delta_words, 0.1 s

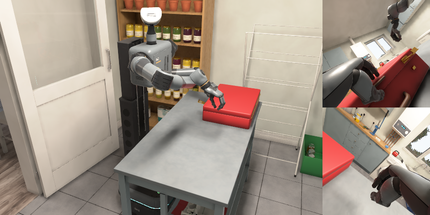R 328 736 1509, 9 99 -5, 90 -10 -42, 12, tips 17 34 123, 25 61 124, 6 64 124, -14 62 121. L 371 840 1919, 40 70 -59, -38 71 59, 39, tips 17 -19 123, 26 -74 124, 6 -76 125, -15 -75 121. Base. Camera 1748, -1 44 90, 100 2 0

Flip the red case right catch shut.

R right 3 down 6 away 46 ccw 2 tipright 2 open 1t500498500i500501500m500500501r500498500 L left 2 down 9 away 2 tipaway 1 tipleft 1 close 15t500500500i500501500m500517495r500500500 B500500500
